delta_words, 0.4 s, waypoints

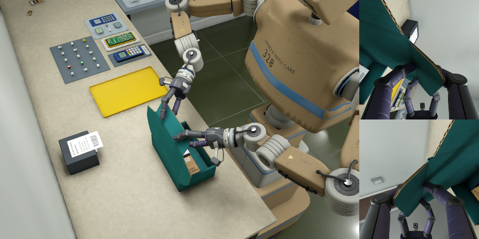R -36 830 679, -41 31 -86, 34 92 18, 10, tips 0 -13 147, 0 13 147. L 12 829 588, -93 31 18, -34 -92 -17, 9, tips 0 13 146, 0 -12 147. Base. Camera 1053, 1 78 63, 100 -2 0

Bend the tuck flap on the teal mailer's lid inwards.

R right 4 down 8 away 3 tipnear 12 ccw 3 tipleft 22 close 10t500503499i500498500 L right 4 down 8 away 1 tipnear 11 cw 3 tipleft 23 close 5t500498499i500502499 B500500500
